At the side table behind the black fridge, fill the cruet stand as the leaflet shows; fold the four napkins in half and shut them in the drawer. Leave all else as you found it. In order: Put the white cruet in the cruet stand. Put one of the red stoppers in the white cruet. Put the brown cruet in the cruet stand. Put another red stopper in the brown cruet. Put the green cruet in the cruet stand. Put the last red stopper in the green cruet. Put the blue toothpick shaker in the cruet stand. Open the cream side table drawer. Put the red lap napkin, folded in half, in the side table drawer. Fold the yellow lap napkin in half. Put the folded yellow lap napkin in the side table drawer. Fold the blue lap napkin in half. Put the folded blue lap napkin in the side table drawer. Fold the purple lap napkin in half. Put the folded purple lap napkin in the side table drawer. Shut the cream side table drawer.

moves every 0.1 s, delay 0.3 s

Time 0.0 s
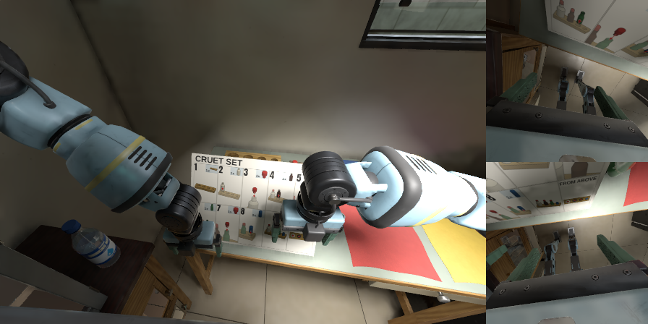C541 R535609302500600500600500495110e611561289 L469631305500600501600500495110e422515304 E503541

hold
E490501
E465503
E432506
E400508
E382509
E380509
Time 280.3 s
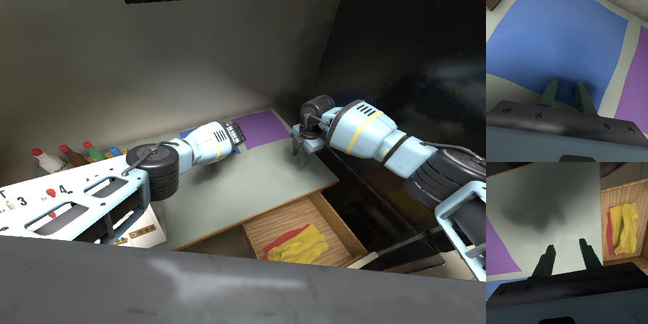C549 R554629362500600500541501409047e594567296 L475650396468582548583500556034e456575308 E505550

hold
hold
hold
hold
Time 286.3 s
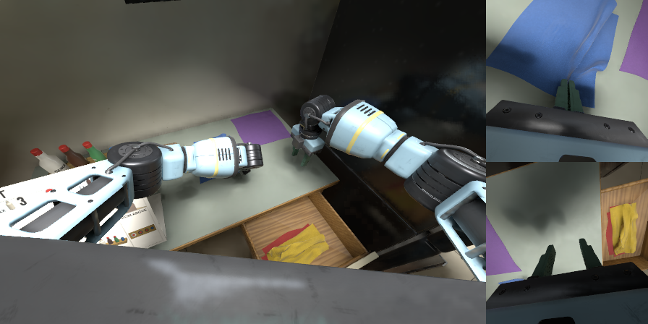C549 R554629362500600500541501409047e594567296 L491649369468582548583499556002e446575310 E505550

L513501480
L514501481e509500499
L514500482
L514499482499500501500
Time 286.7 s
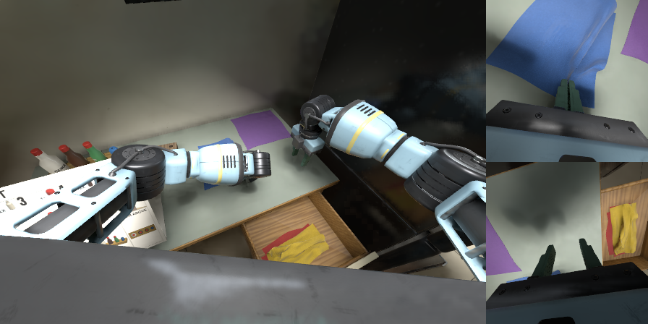C549 R554629362500600501541501409047e594567296 L497649361469582548583499556002e447577309 E505550

L515501481
L516500482500500500500
L517500484
L517500484
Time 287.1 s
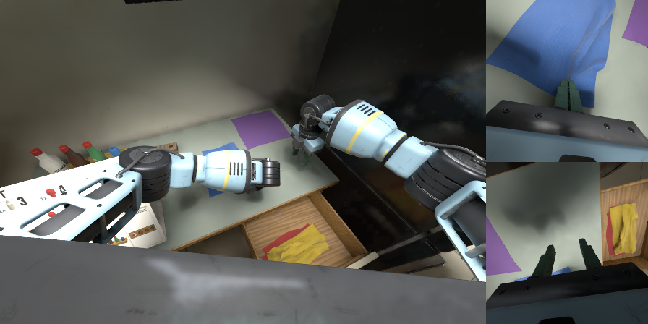C549 R554629362500600500541501409047e594567296 L504649352468582547583500555002e452577308 E505550

L517501484
L517501484
L517500485
L517500485e516500495
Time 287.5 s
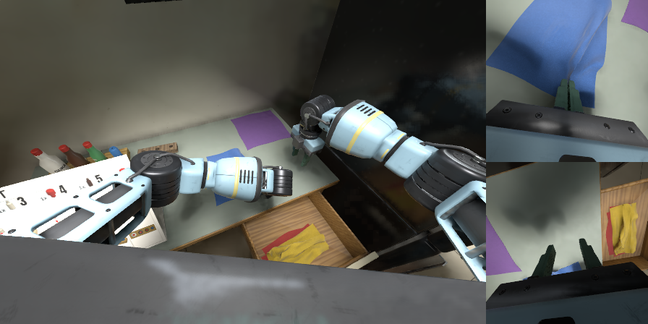C549 R554629362500600500541501409047e594567296 L511649345468582548583500556002e458579306 E505550

L515500486
L513500489
L509500492
L506500495
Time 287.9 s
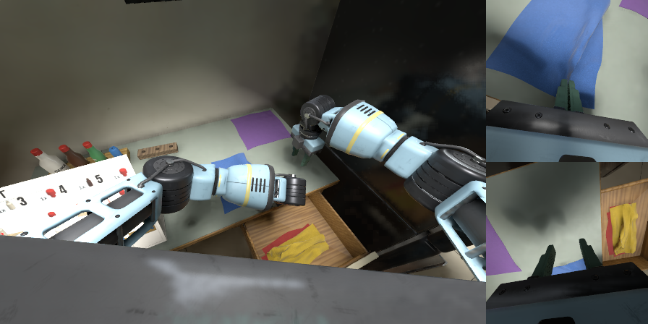C549 R554629362500600500541501409047e594567296 L519650339468582548583500556002e464580303 E505550

L503500498
L501500499
hold
hold
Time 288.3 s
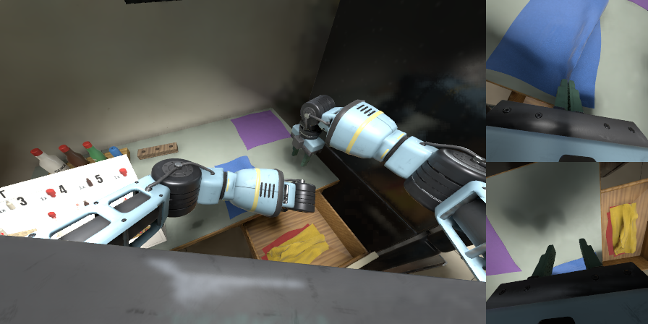C549 R554629362500600500541501409047e594567296 L522650336468582548583500556002e467580302 E505550

hold
L500502500
hold
L500502500
L500502500500500500510
L500502500500500500507
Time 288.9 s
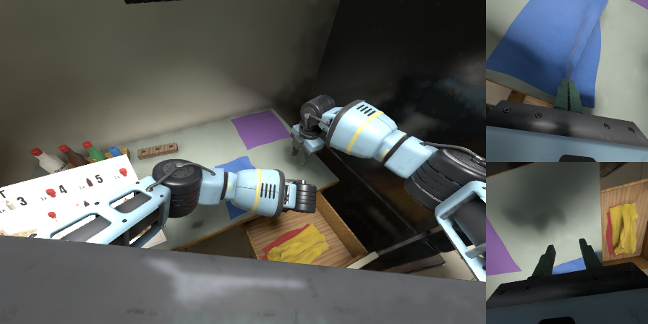C549 R554629362500600500541501409047e594567296 L522650335468582548583500556002e467581302 E505550

L500502500500500500504
hold
hold
hold
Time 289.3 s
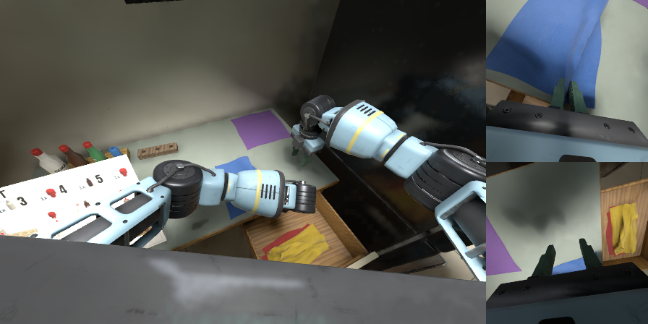C549 R554629362500600500541501409047e594567296 L522650336468582548583500556008e467581302 E505550

hold
hold
L499503500499500500507
hold
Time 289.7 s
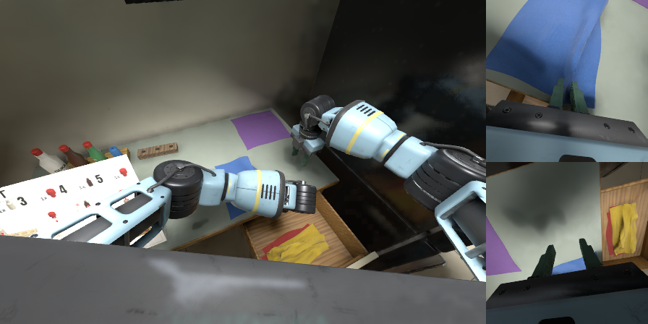C549 R554629362500600500541501409047e594567296 L522650336468582548583500556014e467581302 E505550

L499502499500500500508
hold
L499503500499500500507
hold
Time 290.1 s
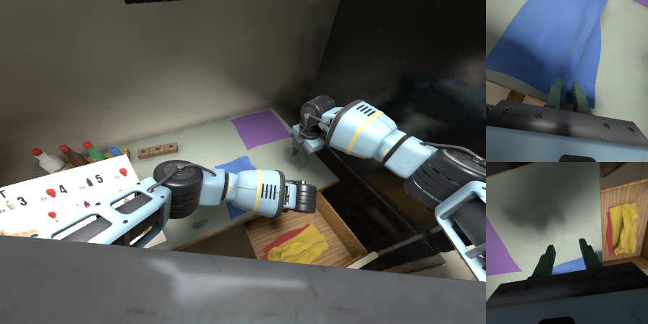C549 R554629362500600500541501409047e594567296 L522650336468582548583500555028e467581302 E505550

L498502499499500500508
hold
hold
L499503500
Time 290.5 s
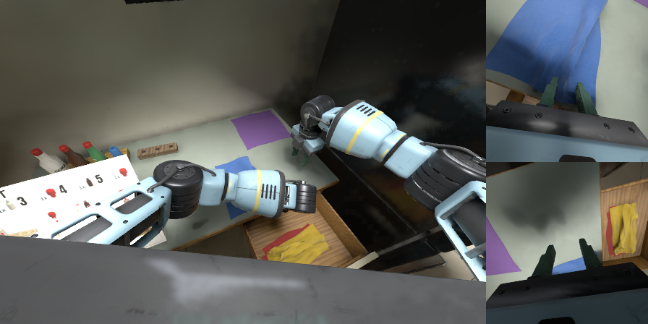C549 R554629362500600500541501409047e594567296 L522650336468582548583500555042e467581302 E505550

hold
hold
hold
L498497500
L498491500
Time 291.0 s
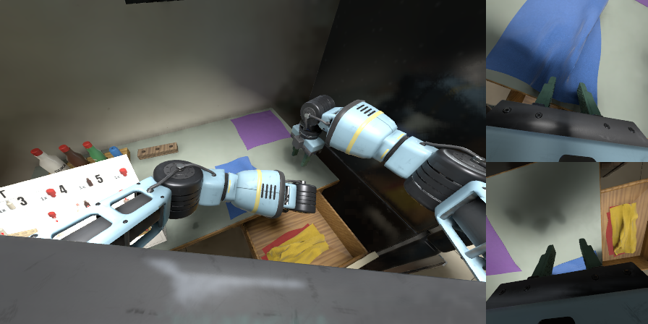C549 R554629362500600500541501409047e594567296 L522650336468582548583500555042e467581302 E505550

L497480501
L496475501500501500500
L494481502498507501500
L493490502495513502500
L491495503494515502500e480489510
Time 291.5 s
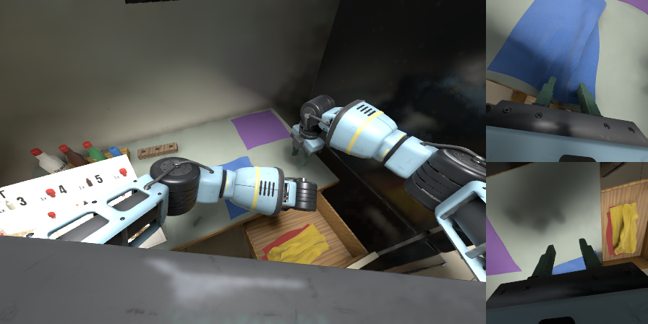C549 R554629362500600501541501409047e594567296 L521644336469582547583500555042e464578304 E505550

L489496504494516502500
L488497503494516502500
L488498502494515502500
L489498503494515502500
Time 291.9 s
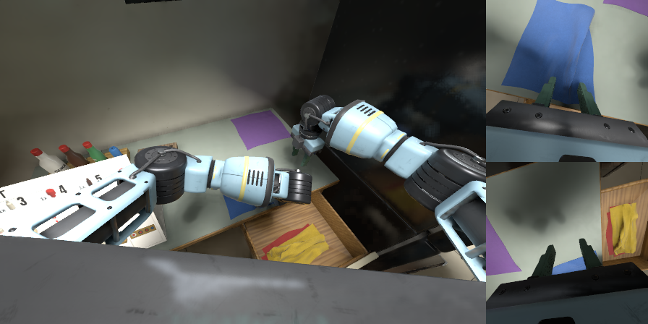C549 R554629362500600501541501409047e594567296 L518640337476585547592505538042e456573309 E505550

L489497504494515501500
L488497503493515501500
L488497502493516502500e480489505
L488497502494516502500e481488504
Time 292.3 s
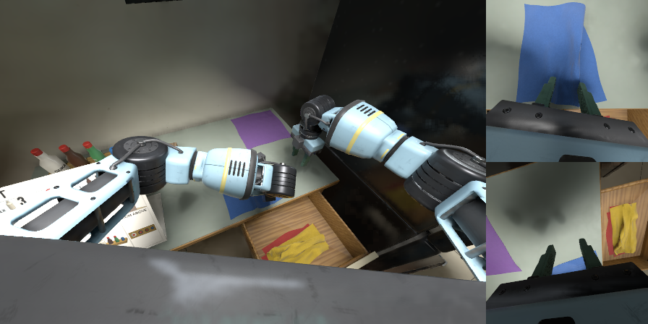C549 R554629362500600500541501409047e594567296 L513638338484588544598511514042e446571311 E505550

L488497502494516502500
L488497503494515502500
R500501500 L488498503494515502503
L488497502494516502500
